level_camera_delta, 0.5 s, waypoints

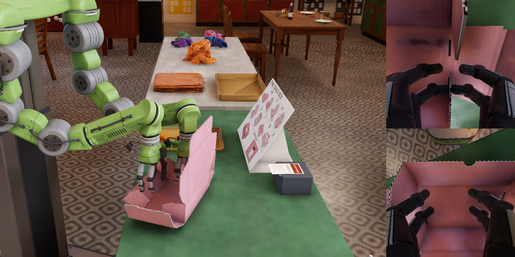R -131 722 1243, 2 100 0, 33 -1 95, 67, tips 19 -44 146, 18 39 147, -18 44 147, -18 -41 147. L -13 763 1365, 1 100 0, 34 0 94, 24, tips 18 20 131, 18 -20 131, -18 -8 126, -18 8 126. Base. Camera 797, 0 39 92, 100 -1 0

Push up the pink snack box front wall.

R412501571502501486505t500500500i500505499m500501500r500497499 L500503500500500501500t500500500i500500500m500511493r500489493 B500500500
